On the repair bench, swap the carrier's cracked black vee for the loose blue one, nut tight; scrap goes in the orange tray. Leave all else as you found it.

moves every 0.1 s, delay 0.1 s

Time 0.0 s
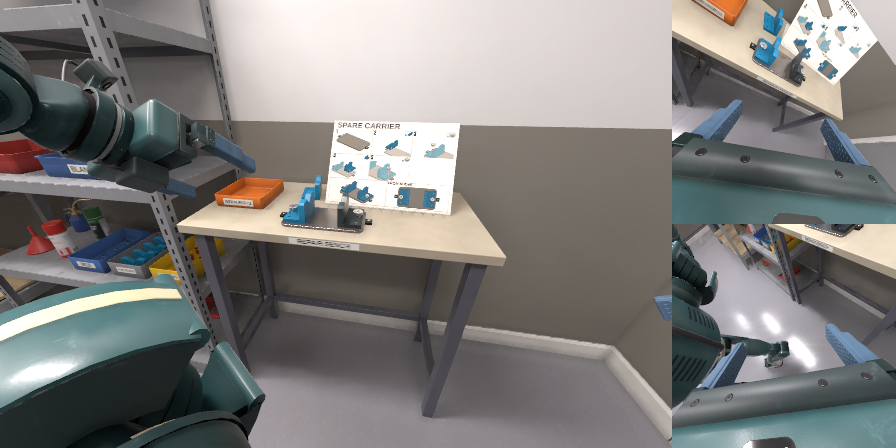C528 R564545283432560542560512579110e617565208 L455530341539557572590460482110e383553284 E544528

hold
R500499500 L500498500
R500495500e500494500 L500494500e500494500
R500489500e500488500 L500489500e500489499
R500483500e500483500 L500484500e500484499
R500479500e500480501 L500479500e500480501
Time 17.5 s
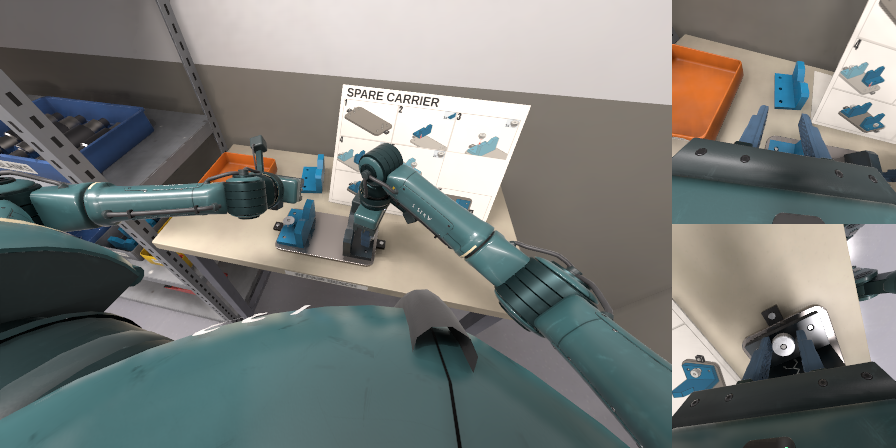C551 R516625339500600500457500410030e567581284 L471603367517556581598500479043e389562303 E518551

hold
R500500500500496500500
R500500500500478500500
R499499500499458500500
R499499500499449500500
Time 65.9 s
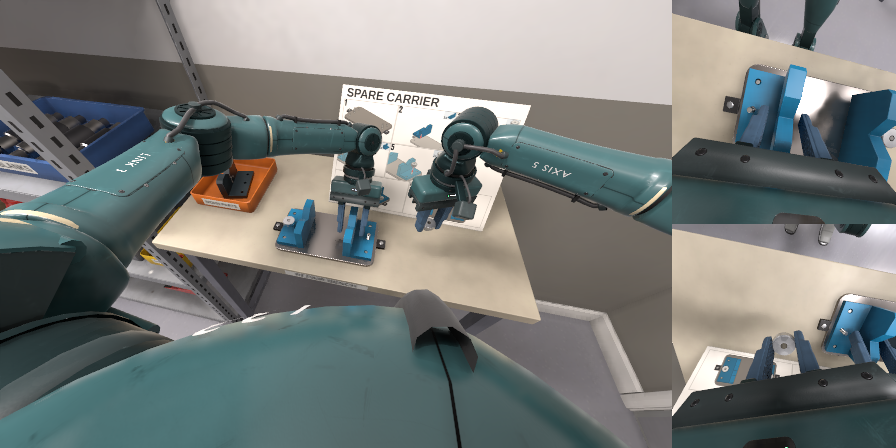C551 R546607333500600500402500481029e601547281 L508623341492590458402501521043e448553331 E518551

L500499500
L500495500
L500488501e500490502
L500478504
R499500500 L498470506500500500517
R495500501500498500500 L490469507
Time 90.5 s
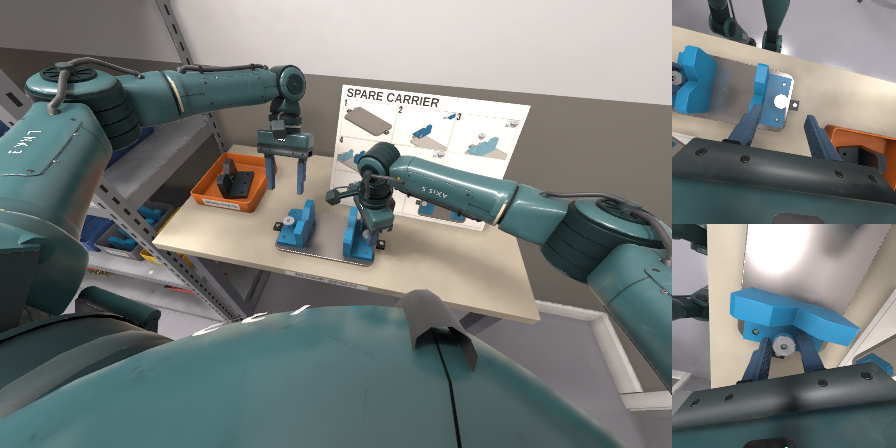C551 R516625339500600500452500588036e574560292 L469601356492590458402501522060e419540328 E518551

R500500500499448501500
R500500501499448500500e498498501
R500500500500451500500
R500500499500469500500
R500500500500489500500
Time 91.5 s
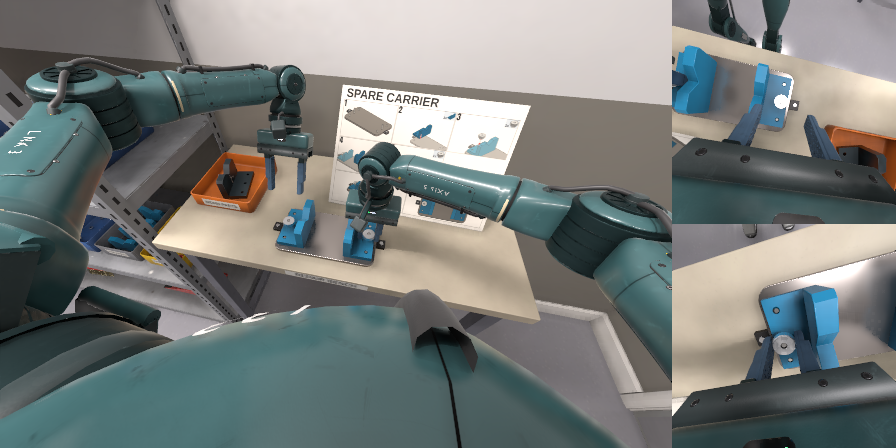C551 R516625339500600500402500521029e574558292 L469601356491590458402501522060e419540328 E518551

R499500500500504500500
R499500500500521500500
R499500500500541500500
R499500500500551500500
R499500500500553500500
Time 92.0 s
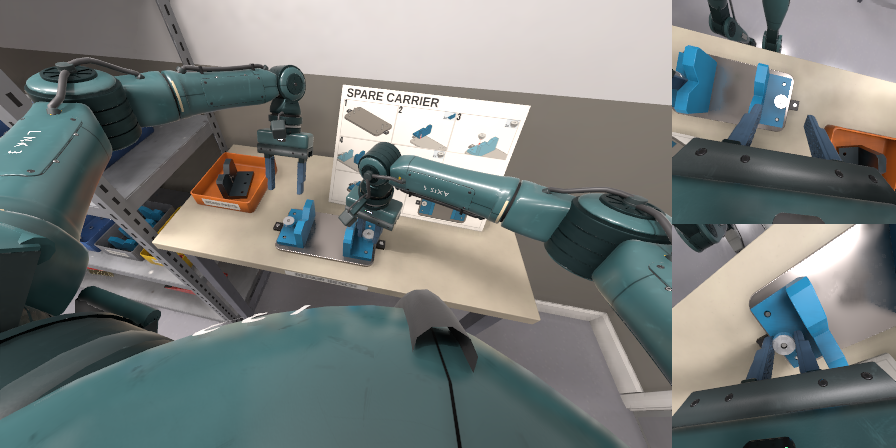C551 R516625339500600500424500564028e574560292 L469601356491590458402501522060e419540328 E518551

R499500500501553500500
R499500500501553499500
R499500500500553499500
R499500500500553500500
R499500500500553500500e499510497
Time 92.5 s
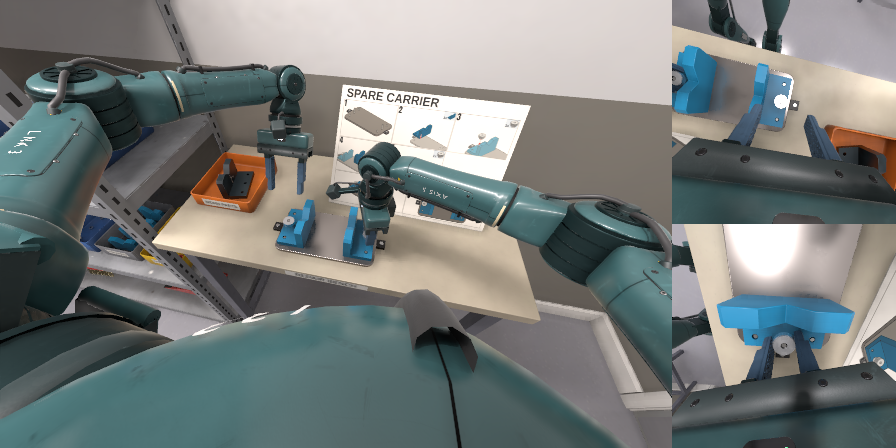C551 R516625339500600500510500599028e574562291 L469601356491590458402501522060e419540328 E518551

R499500500501553500500
R499500500501552500500
R499500500501552500500
R499500500500553499500
R499500500500553499500
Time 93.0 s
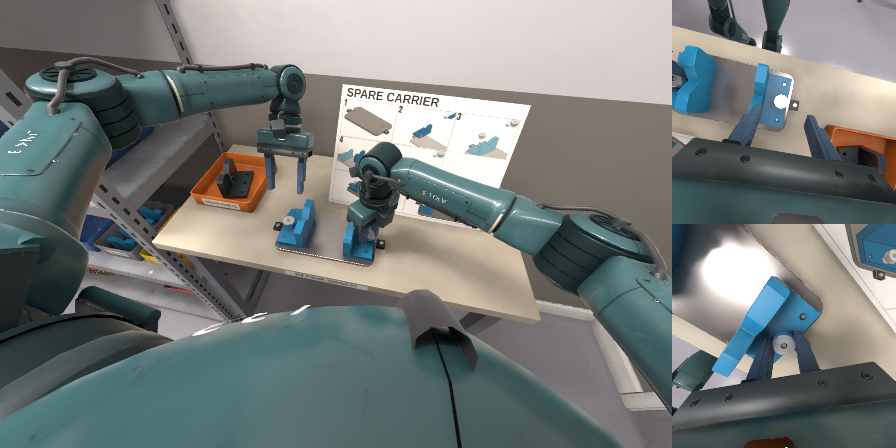C551 R516625339500600500588500548028e573566290 L469601356491590458402501522060e419540328 E518551

R499500500500552499500
R499500500501552499500
R499501500501553499500e496511496
R499501500500553499500
R499501499500552499500
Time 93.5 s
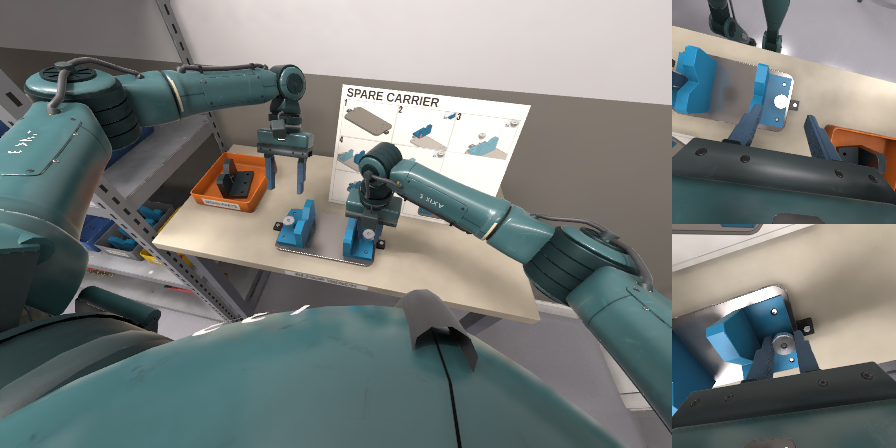C551 R516625339500600500589500455028e572571288 L469601356491591458402501522060e419540328 E518551

R499501499500552499500
R499501499500553499500
R499501499500553499500
R499501499500552500500
R499501499500552500500
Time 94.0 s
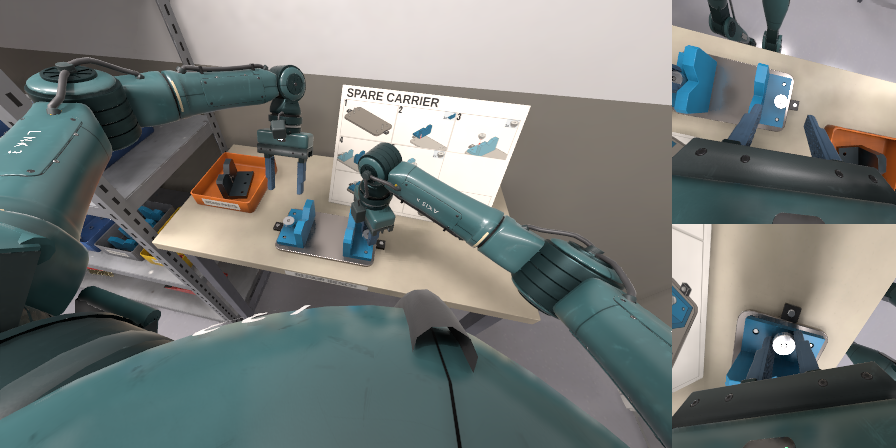C551 R516625339500600500514500401028e570576286 L469601356491590458402501522060e419540328 E518551

R499501499500552500500e492513494
R499501499500549500500
R499501499500531500500
R499501499500512500500
hold
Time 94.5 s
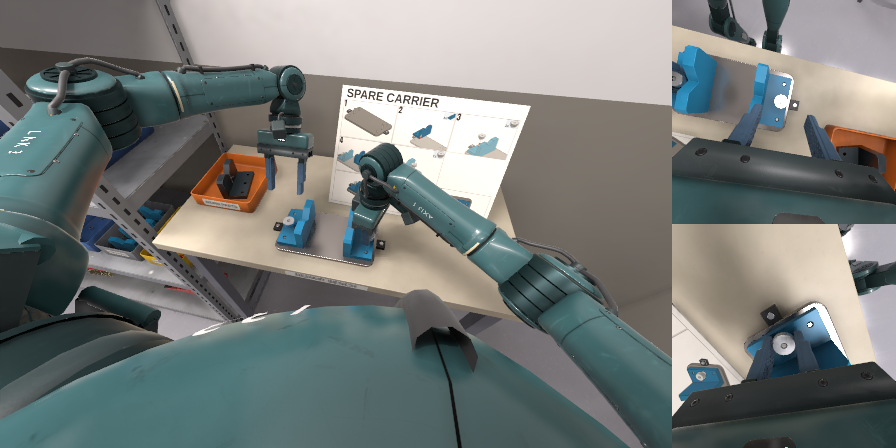C551 R516625339500600500449500414028e567580284 L469602356491590458402501522060e419540328 E518551

hold
R499501499500499500510
R499501499500499500507
hold
hold
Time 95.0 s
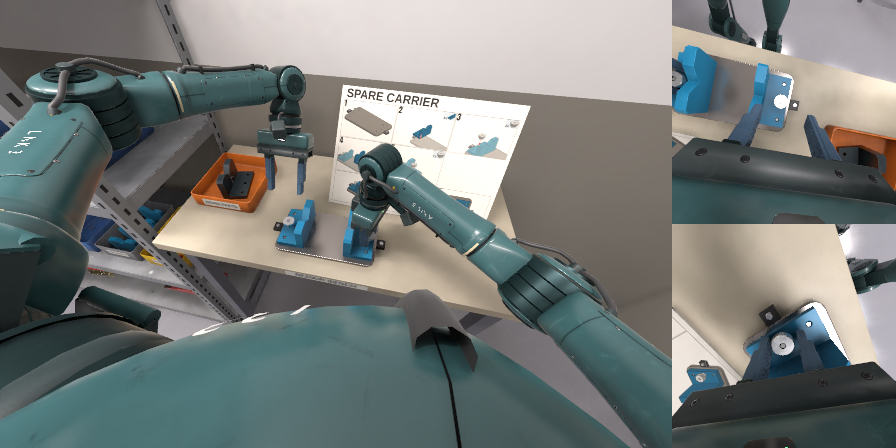C551 R516626339500600500450500414035e567580284 L469602356491590458402501522060e419540328 E518551

R501500500500496500500
R501500501500478500500
R500500501500459500500
R500500501500450500500
R500500500499448500500
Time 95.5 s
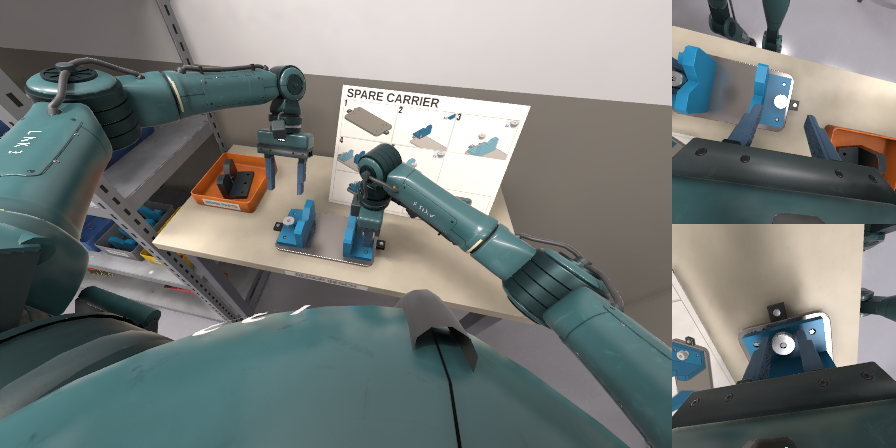C551 R516626339500600500497500400035e569577286 L469602356491590458402501522060e419540328 E518551

R500499500499448501500
R500499500500448501500
R500500500500447501500
R500500500500447500500
R500500500500448501500
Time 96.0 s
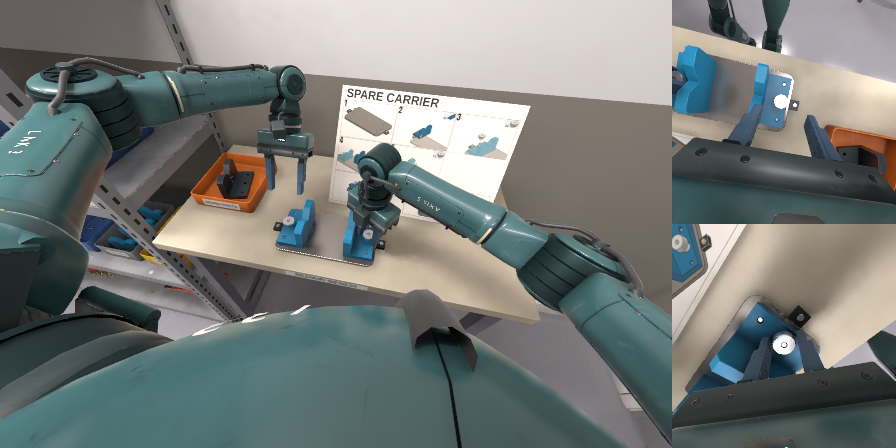C551 R516626339500600500581500441035e572571288 L469602356491590458402501522060e419540328 E518551

R500499500499448501500
R500500500499448501500
R500500500500447500500
R500500500500447500500e502494502
R500499500500448501500
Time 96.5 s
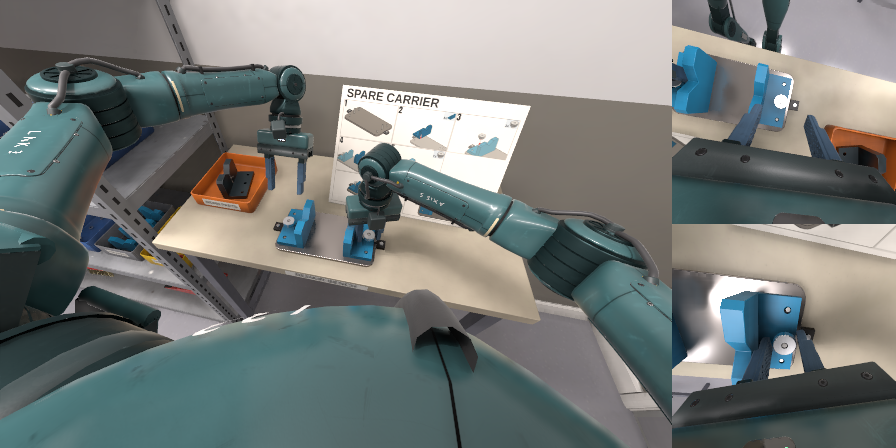C551 R516626339500600500594500533035e573567290 L469602356491590458402501522060e419540328 E518551

R500500500500448501500
R500500501500448501500
R500500500500447500500
R499500500499447500500
R500500500499448500500
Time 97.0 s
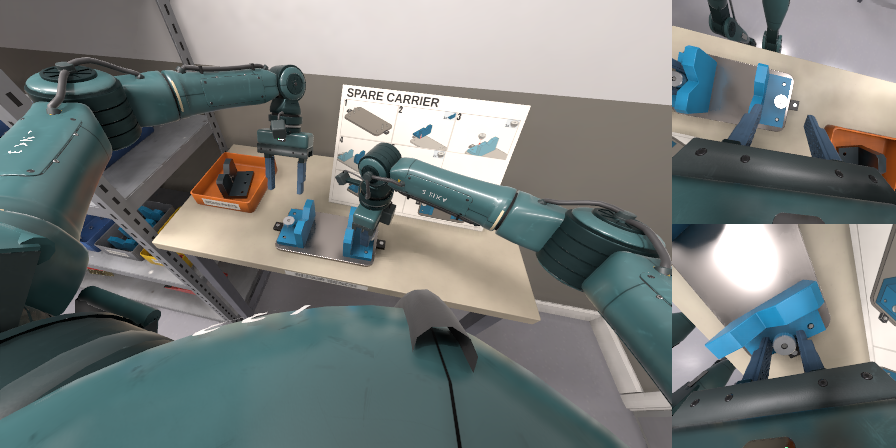C551 R516626339500600500527500596035e574563291 L469601356491590458402501522060e419540328 E518551

R500499500500448501500
R500500500500447501500
R500500500500447500500
R500500500499448500500
R499500500499448501500
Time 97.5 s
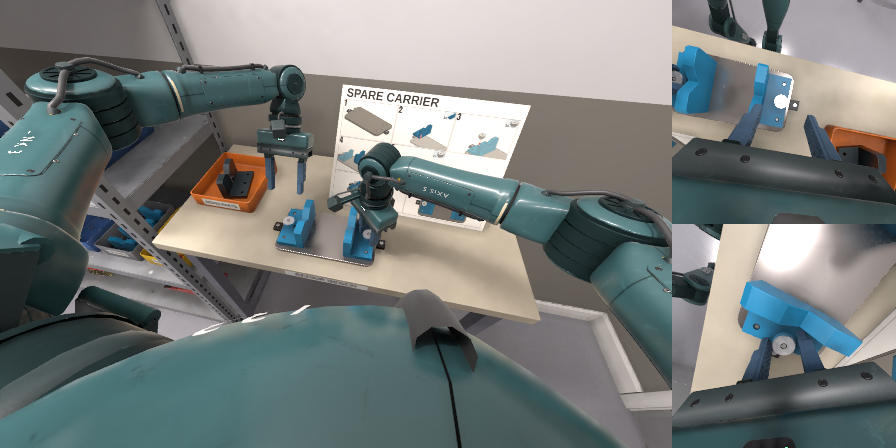C551 R516625339500600500436500577035e574559292 L469601356492590458402501522060e419540328 E518551

R500500501500448501500
R500499500500451500500
R500500500500469500500
R499500500500488500500
R500500500
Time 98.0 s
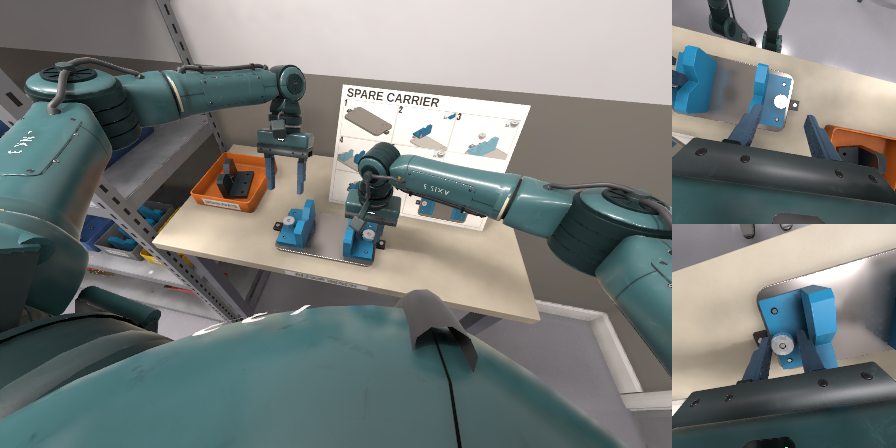C551 R516625339500600500402500521035e574557293 L469601356492590458402501522060e419540328 E518551

R500500500500500500465
hold
hold
hold
R499500500500504500500e500503499
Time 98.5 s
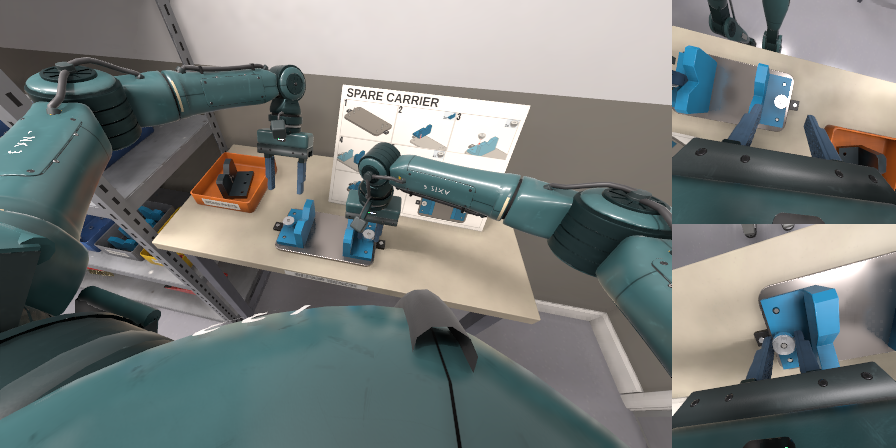C551 R516626339500600500402500521029e574557293 L469601356491590458402501522060e419540328 E518551

R499500500500522500500e499506499
R499500500500541500500
R499500500500551500500
R499500500500553500500
R499500500500553499500
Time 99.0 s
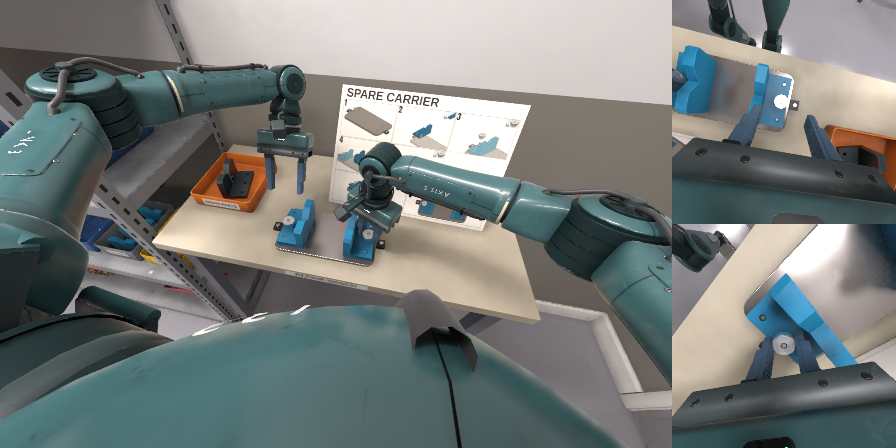C551 R516625339500600500437500578029e574560292 L469601356491590458402501522060e419540328 E518551

R499500500500553499500
R499500500500553499500
R499500500500554499500
R499500500500554499500
R499500500501553500500e499510497
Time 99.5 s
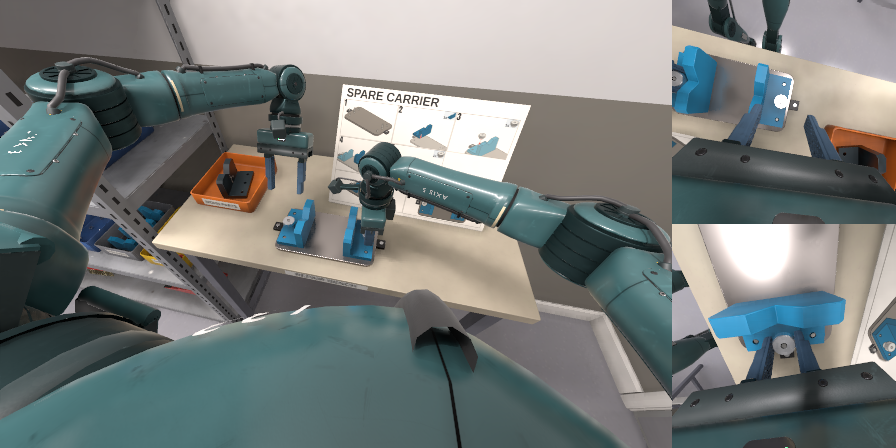C551 R516625339500600500529500596029e574563291 L469601356491590458402501522060e419540328 E518551

R499500500501553500500
R499500500501553500500
R499500500501553499500
R499500500500553499500
R499500500500553499500
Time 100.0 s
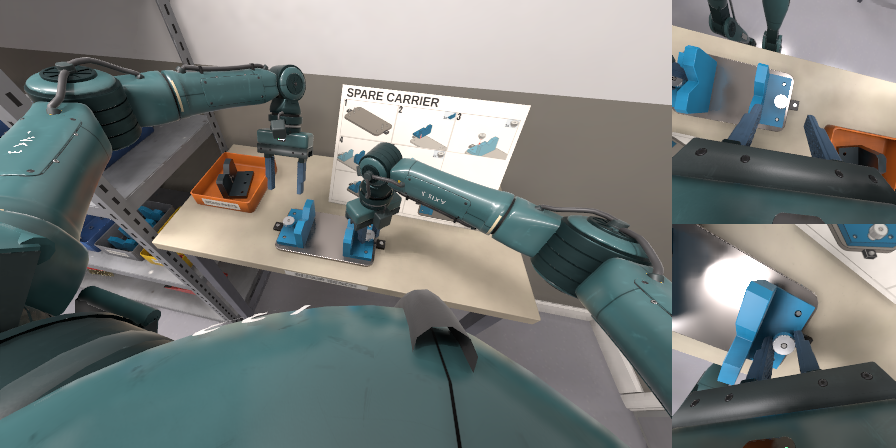C551 R516625339500600500595500530029e573567290 L469601356491590458402501522060e419540328 E518551

R499500500500553499500
R499500500501553499500
R499501500500552499500
R499501500500552499500e494511496
R499501500500553499500
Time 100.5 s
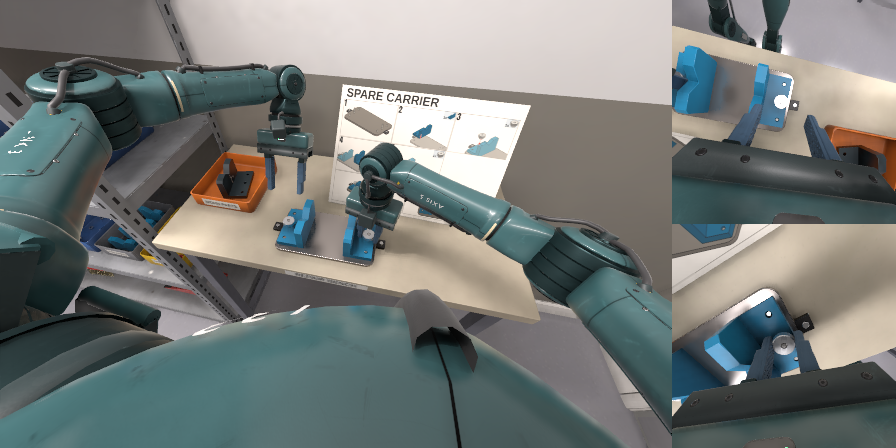C551 R516626339499600500580501440029e572572288 L469601356491590458402501522060e419540328 E518551

R499501500500554499500
R499501500500554499500
R500501500500554499500
R500501500500554499500
R501501500500554499500
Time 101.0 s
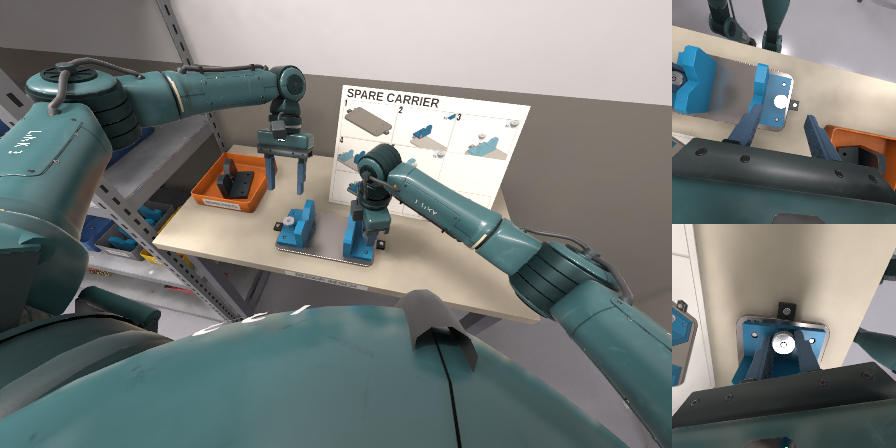C551 R516626339500600500496500400030e569577286 L469602356491590458402501522060e419540328 E518551

R501501499500550500500
R501501499500532500500
hold
R499500499500503500500
hold
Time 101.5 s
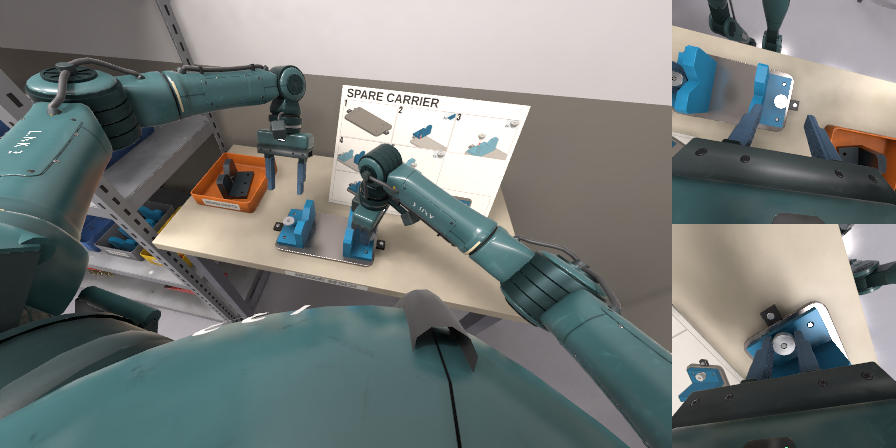C551 R516626339500600500450500413029e568579285 L469602356491590458402501522060e419540328 E518551

hold
R500500499499501500510
R500500499499501500507
R500500500500500500500
hold
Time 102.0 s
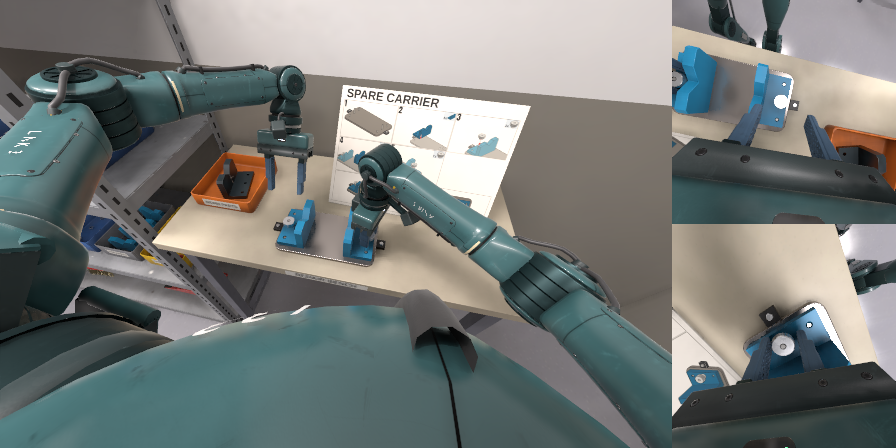C551 R516626339500600500450500414036e568579285 L469602356491590458402501522060e419540328 E518551

hold
R500496500
R500491500500498500500
R500482501500497500500
R500475500500496500500
R501469498500494500500e503492504
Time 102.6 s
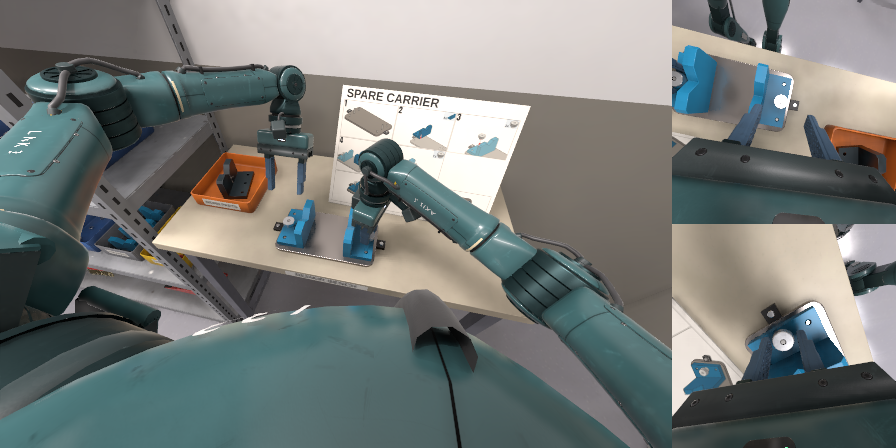C551 R516620339500600500452500412036e568576286 L469602356491590458402501522060e419540328 E518551

R504467495500493500534
R508467488500491500500
R513467481500490500500e522487500
R517469474500488500500e533480499
R520471470500487500500e541472497
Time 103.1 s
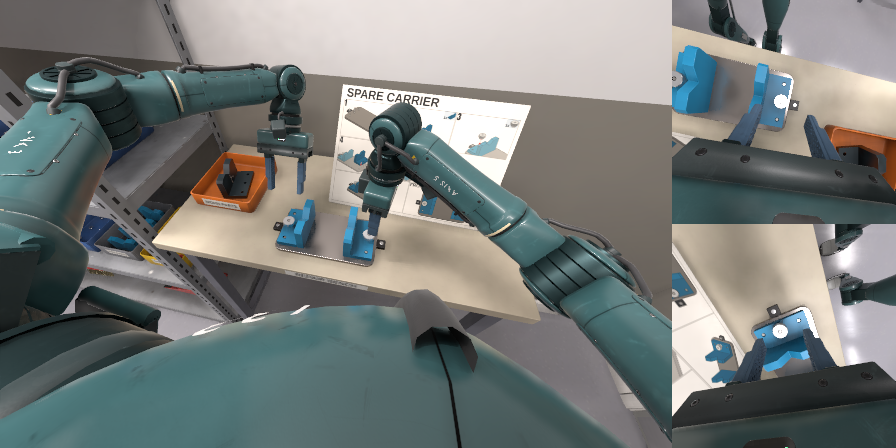C551 R520603333500600501467501406062e578570287 L469602356492590458402501522060e419540328 E518551

R520474469499488500500e540470495
R517477472499490500500e533471494
R512484480499493500500e522479495
R508490488499495500500e513485497
R504496494
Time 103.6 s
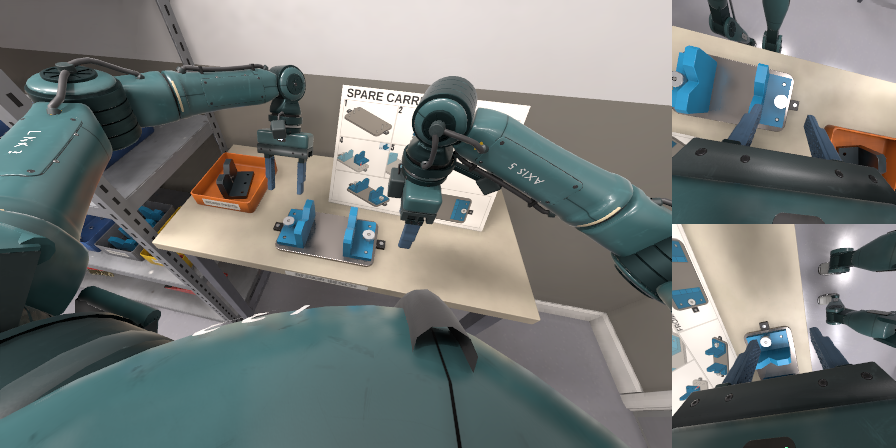C551 R529591320500600501484501401070e593558284 L469601356492590458402501522060e419540328 E518551

hold
hold
hold
hold
hold
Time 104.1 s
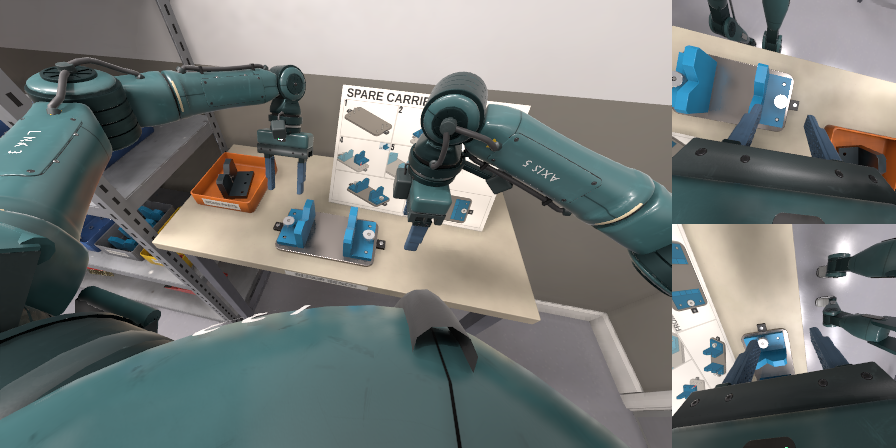C551 R530591318500600500486500401070e594557284 L469601356491590458402501522060e419540328 E518551

hold
hold
hold
hold
hold
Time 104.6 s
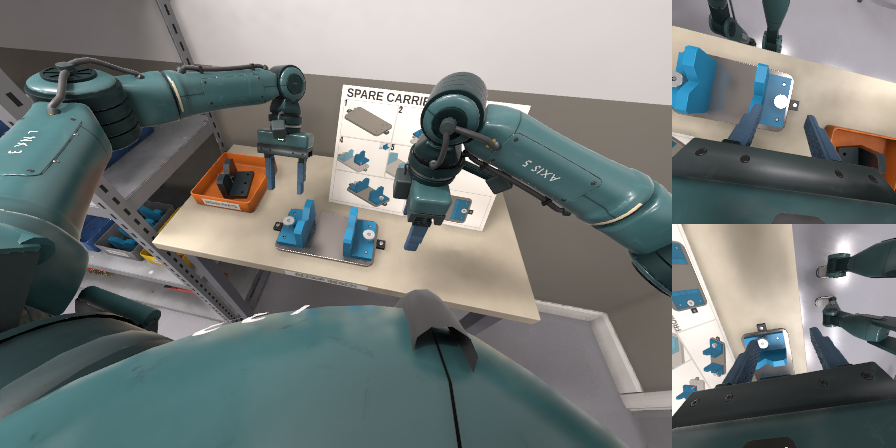C551 R530591318500600500486500401070e594557284 L469601356491590458402501522060e419540328 E518551

done
